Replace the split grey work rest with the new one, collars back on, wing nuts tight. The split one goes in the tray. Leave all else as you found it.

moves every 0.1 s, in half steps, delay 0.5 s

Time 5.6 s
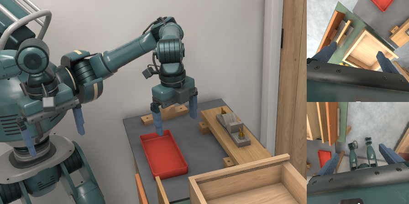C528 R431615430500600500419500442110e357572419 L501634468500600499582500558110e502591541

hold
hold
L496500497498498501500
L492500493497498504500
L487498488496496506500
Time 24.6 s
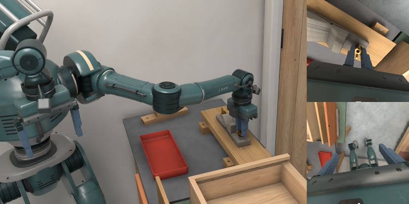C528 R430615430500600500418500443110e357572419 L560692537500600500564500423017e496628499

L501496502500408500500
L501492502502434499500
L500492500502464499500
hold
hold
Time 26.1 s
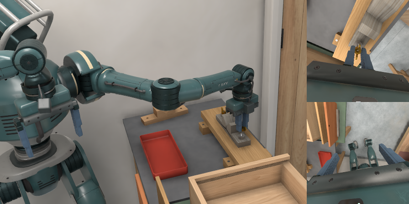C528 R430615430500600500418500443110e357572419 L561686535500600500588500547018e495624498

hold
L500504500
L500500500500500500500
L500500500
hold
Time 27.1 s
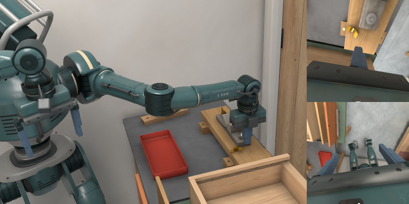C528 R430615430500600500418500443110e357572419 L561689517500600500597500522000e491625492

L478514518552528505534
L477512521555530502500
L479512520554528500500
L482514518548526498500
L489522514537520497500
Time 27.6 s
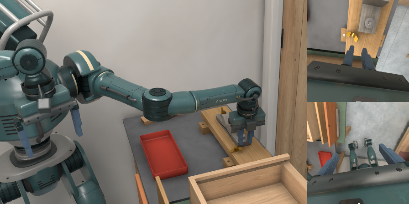C528 R430615430500600500418500443110e357572419 L558691519498598521599500511031e487631488

L493530508523512497500
L496532504511506499500
L498530501
L500522500500500500500
L500512500500500500495
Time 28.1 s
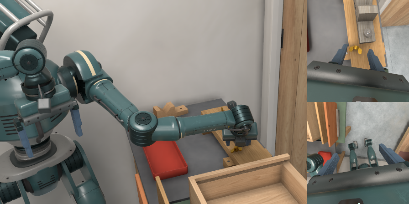C528 R430615430500600500418500443110e357572419 L553695524508580560599500487056e475646482

L500504500
hold
L500500500500500500495
hold
L500500500500500500495
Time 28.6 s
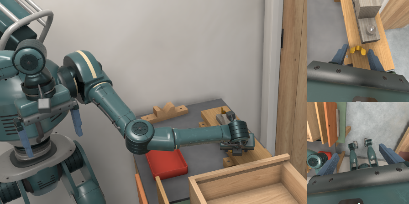C528 R430615430500600500418500443110e357572419 L553701525510577564599500485055e473650483

hold
L500500500500500500495
hold
hold
hold
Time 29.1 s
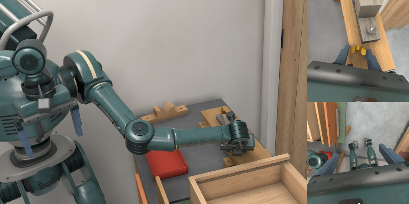C528 R430615430500600500418500443110e357572419 L553701525510577564599500484042e473650483

L500500500500500500505
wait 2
L500492500
L500482500497498499500
L501476497489492501500
L500476496479486502500
L502484495466478504500
L503494492454472503500
L504500489448468499500
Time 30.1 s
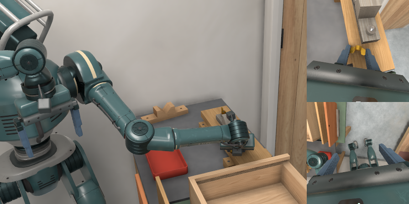C528 R430615430500600500418500443110e357572419 L553699525510577563599500485041e473649482

L503504487446466496500
L504502487445464492500
L507502487445464489500
L512500487445466485500
L512498487446466482500
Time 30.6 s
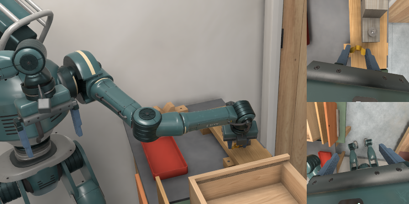C528 R430615430500600500418500443110e357572419 L553696523498593536600500505041e482638485

L514496488449464479500
L515496490450464476500
L516496492453466472500
L515496495456468471500
L513500496464472473500
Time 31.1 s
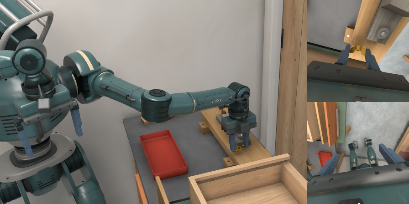C528 R430615430500600500418500443110e357572419 L555697519505599487593500537041e489627490

L513508498473476478500
L508516498481486485500
L504520498491492491500
L500518500
L500512500500500500516
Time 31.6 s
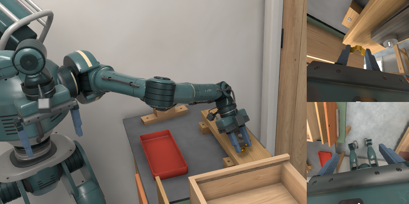C528 R430615430500600500418500443110e357572419 L559696517537582455578500563041e492619493

hold
L500502500
hold
hold
L500490500
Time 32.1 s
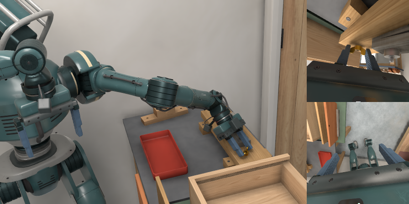C528 R430615430500600500418500443110e357572419 L560700517546574451573500569046e493621494

L500482500501500502500
L499474498508500507500
L499474498516500514500
L501478497525500523500
L500488500534500532500
L500494500539500537500
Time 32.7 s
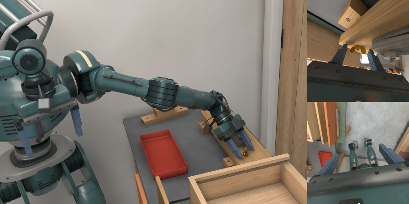C528 R430615430500600500418500443110e357572419 L561699517546574451573500568057e493620494

L499496503541500537500
L497496504539500537500
L497494504537500533500
L499496503528498524500
L498496501517498516500
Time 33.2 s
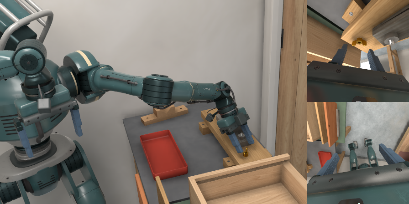C528 R430615430500600500418500443110e357572419 L560694517529590468573500568057e489618490

L499498503509500509500
hold
hold
hold
L499498507498526501481
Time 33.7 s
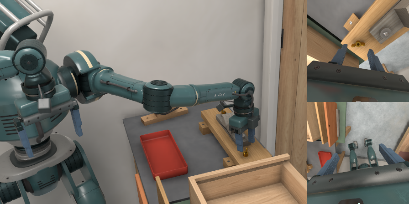C528 R430615430500600500418500443110e357572419 L560693517503600498573499569057e490623491

L501496515498554501500
L501494524500574500500
L500494527500582500500
L500492527500584500500
L500492527500584500500
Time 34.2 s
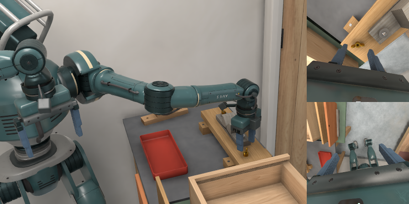C528 R430615430500600500418500443110e357572419 L560692518500600500574500567057e491623492

L500492527500586500500
L500494527500586500500
L500494527500586500500
L502494526500584500500
L502492526500584500500
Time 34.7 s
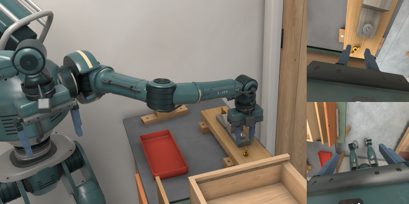C528 R430615430500600500418500443110e357572419 L560691524500600500600500505038e493622494

L500494527500586500500
L499496525500586500500
L501504520500580500500
L501518515500552500500
L501532511500522500500
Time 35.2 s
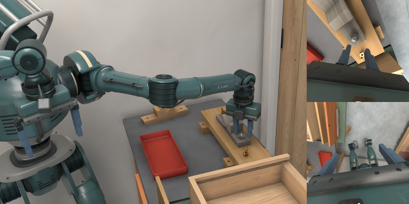C528 R430615430500600500418500443110e357572419 L560689531500600500575500434038e495620497

L500538504
L500534500
L500522500
L500510500500500500463
hold
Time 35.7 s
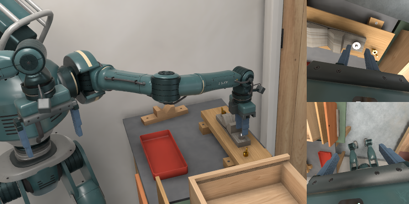C528 R430615430500600500418500443110e357572419 L560691536500600500523500403038e497621500

L500500500
hold
hold
hold
hold
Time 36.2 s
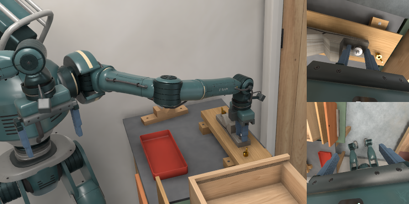C528 R430615430500600500418500443110e357572419 L560697537500600500523500403030e497623500

hold
L500488500
L500476500
L500462500
L499456498
L504458491
L510468479
L522480455
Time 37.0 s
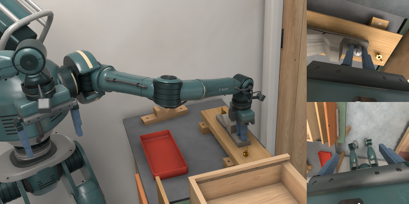C528 R430615430500600500418500443110e357572419 L560695537500600500523500403023e497622500

L531494433
L534510425
L533524432
L525538452
L516546470
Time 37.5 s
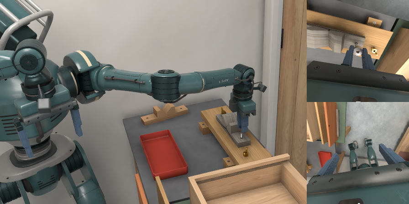C528 R430615430500600500418500443110e357572419 L562686534500600500523500403023e496618499

L509550482
L504552489
L503544496
L502532499
L500518500
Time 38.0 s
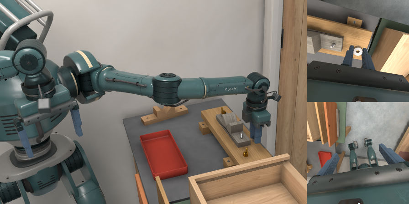C528 R430615430500600500418500443110e357572419 L569691518500600500523500403023e498624501

L500510500500500500514
hold
hold
hold
hold
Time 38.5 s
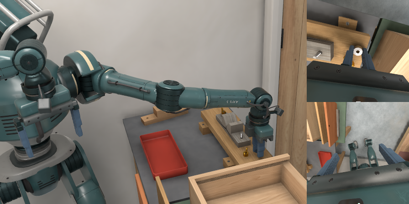C528 R430615430500600500418500443110e357572419 L570702516500600500523500403023e498630503

hold
L500486500
L500468500
L500440500
L499422503
L494424514
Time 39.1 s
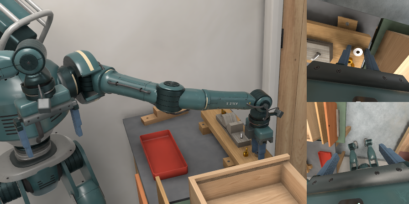C528 R430615430500600500418500443110e357572419 L570703516500600500523500403037e498630504

L485440532500500500463
L475466562
L466488584
L459498601
L457500607
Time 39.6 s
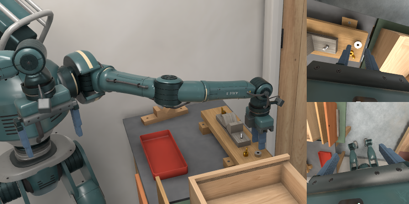C528 R430615430500600500418500443110e357572419 L570688517500600500523500403037e497621501

L455500607
L455500607
L455500607e519502533
L457500607
L459500601
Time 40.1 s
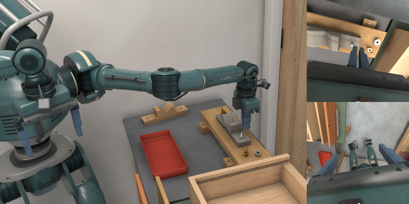C528 R430615430500600500418500443110e357572419 L561683538500600499523499403000e497616501

L462500593
L471498571
L482500545
L492500520
L496500506
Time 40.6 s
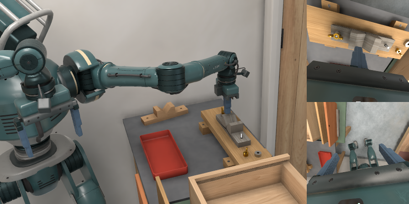C528 R430615430500600500418500443110e357572419 L550683566500600499523499403000e502615510

hold
hold
hold
hold
L502514499
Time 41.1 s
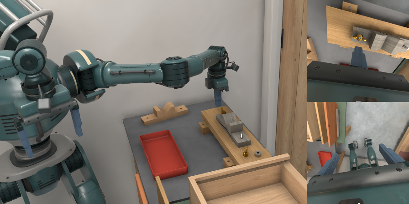C528 R430615430500600500418500443110e357572419 L545683577500600500523500403000e504615516

L502530499
L501538502
L502534499
L502520490
L505508479
L521502474
L537500475
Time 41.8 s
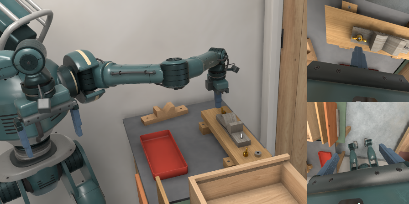C528 R430615430500600500418500443110e357572419 L545687577500600500522500403000e504617516

L547500492
L549500513
L541500533502500499500
L522500547
L497498553
